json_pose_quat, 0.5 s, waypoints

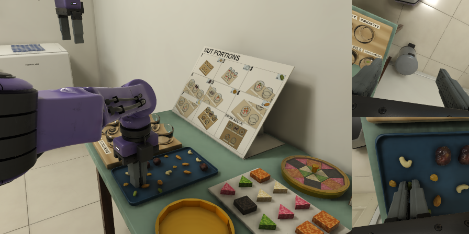R 422 -357 17, 0 0 -100, 100 -5 0, 9. L 492 109 303, 0 0 -100, 0 100 0, 94. Base. Camera 138 -782 413, 63 66 -41, 73 -68 3
{"right": {"position": [0.422, -0.357, 0.017], "rotation": [0.001, 0.726, 0.688, 0.001], "gripper": 0.009}, "left": {"position": [0.492, 0.109, 0.303], "rotation": [0.000, 0.000, -1.000, 0.000], "gripper": 0.094}, "base": [0.000, 0.000, 0.000]}

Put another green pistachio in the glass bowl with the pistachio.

{"right": {"position": [0.424, -0.355, 0.047], "rotation": [0.001, 0.723, 0.691, 0.000], "gripper": 0.003}}
